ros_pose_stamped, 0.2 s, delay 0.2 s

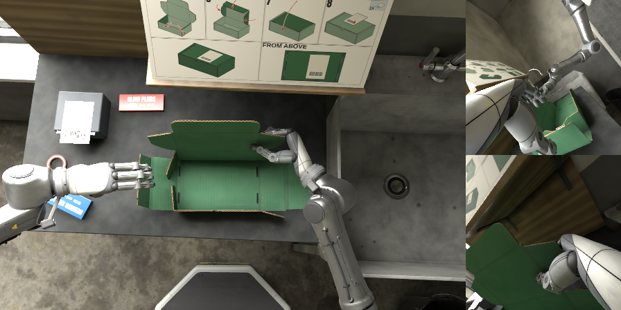R 610 -86 126, 16 94 -30, 99 -16 1, 0, tips 17 41 133, 25 54 135, 4 54 134, -11 54 131. L 500 203 139, 9 -59 -80, -12 80 -59, 80, tips 11 -3 134, 25 -99 135, 6 -99 136, -11 -100 131. Base. Camera 381 -25 1079, 20 0 -98, 1 -100 1
right_pose: {position: {x: 0.6102, y: -0.0862, z: 0.1264}, orientation: {x: -0.611, y: -0.524, z: -0.454, w: 0.382}}
right_gripper: {position: 0.0000}
right_thumb: {thumb_x: 0.0171, thumb_y: 0.0410, thumb_z: 0.1332}
right_index: {index_x: 0.0248, index_y: 0.0538, index_z: 0.1352}
right_middle: {middle_x: 0.0042, middle_y: 0.0537, middle_z: 0.1342}
right_ring: {ring_x: -0.0113, ring_y: 0.0540, ring_z: 0.1308}
left_pose: {position: {x: 0.5004, y: 0.2033, z: 0.1392}, orientation: {x: -0.072, y: 0.947, z: -0.312, w: 0.024}}
left_gripper: {position: 0.0802}
left_thumb: {thumb_x: 0.0108, thumb_y: -0.0027, thumb_z: 0.1336}
left_index: {index_x: 0.0247, index_y: -0.0992, index_z: 0.1353}
left_middle: {middle_x: 0.0063, middle_y: -0.0989, middle_z: 0.1355}
left_ring: {ring_x: -0.0111, ring_y: -0.0996, ring_z: 0.1310}
base: {forward: 0.0000, left: 0.0000, turn_left: 0.000}

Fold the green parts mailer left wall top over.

right_pose: {position: {x: 0.6097, y: -0.0852, z: 0.1232}, orientation: {x: -0.611, y: -0.524, z: -0.453, w: 0.383}}
right_thumb: {thumb_x: 0.0150, thumb_y: 0.0770, thumb_z: 0.1143}
right_index: {index_x: 0.0178, index_y: 0.0268, index_z: 0.1192}
right_middle: {middle_x: 0.0052, middle_y: 0.0438, middle_z: 0.1286}
right_ring: {ring_x: -0.0110, ring_y: 0.0506, ring_z: 0.1288}
left_pose: {position: {x: 0.5162, y: 0.2205, z: 0.1352}, orientation: {x: -0.008, y: 0.946, z: -0.325, w: 0.003}}
left_gripper: {position: 0.0798}
left_thumb: {thumb_x: 0.0114, thumb_y: -0.0034, thumb_z: 0.1336}
left_index: {index_x: 0.0245, index_y: -0.0987, index_z: 0.1355}
left_middle: {middle_x: 0.0063, middle_y: -0.0984, middle_z: 0.1356}
left_ring: {ring_x: -0.0111, ring_y: -0.0992, ring_z: 0.1311}
